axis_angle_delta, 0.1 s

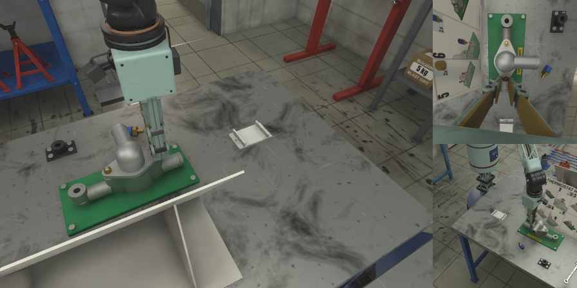R 834 -536 97, -1 0 -100, -11 -99 0, 20. Camera 923 -121 538, -33 -60 -73, -88 47 2

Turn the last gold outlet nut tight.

position: 0.0 -0.4 0.0; rotation: -0.02 -0.02 1.00 21.5
